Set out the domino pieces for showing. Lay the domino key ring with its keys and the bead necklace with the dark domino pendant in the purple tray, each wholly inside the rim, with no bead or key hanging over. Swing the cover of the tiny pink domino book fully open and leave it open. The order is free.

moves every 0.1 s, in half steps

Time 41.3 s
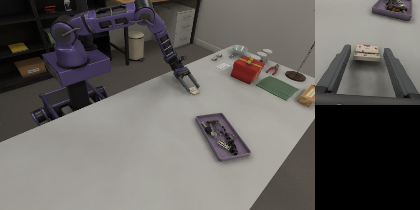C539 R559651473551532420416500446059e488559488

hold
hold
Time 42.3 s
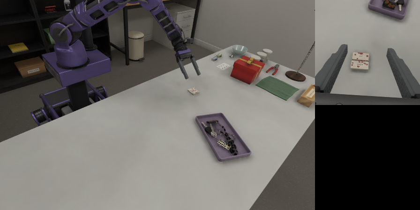C539 R553630473541565436416500446077e477534472

R460452500526500516500
R466460500521500512500
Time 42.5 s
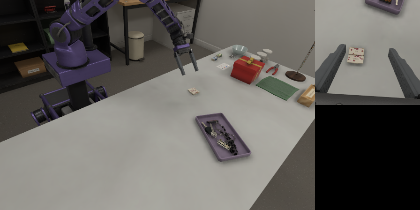C539 R549624473538572442416501446078e471526467

R477474500514500509500
R485484501508500507500
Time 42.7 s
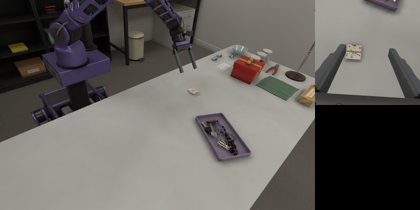C539 R547622473535576445416500446078e468523464

hold
R498498499502502501500
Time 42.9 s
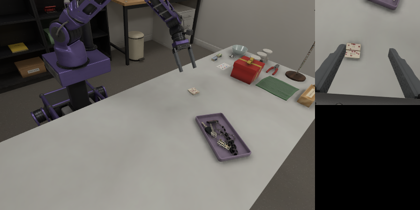C539 R546621473535577446416500446078e467522463

hold
hold
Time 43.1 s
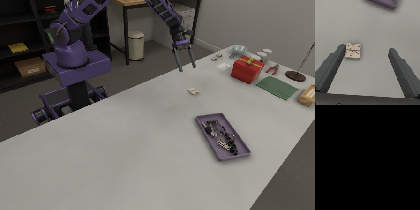C539 R546621473534577446416500446078e467522463

hold
hold
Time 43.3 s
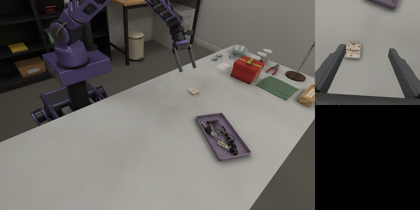C539 R546621473534577446416500446078e467522463

hold
hold
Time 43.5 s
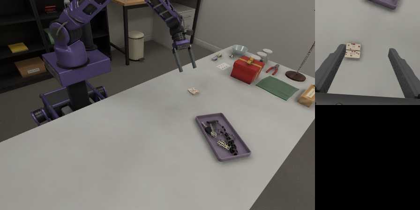C539 R546621473534577446416500446078e467522463

hold
hold
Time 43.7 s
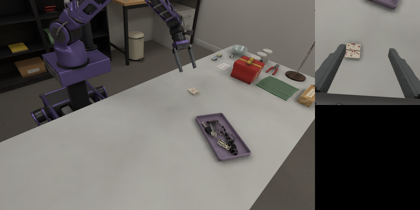C539 R546621473534577446416500446078e467522463

done
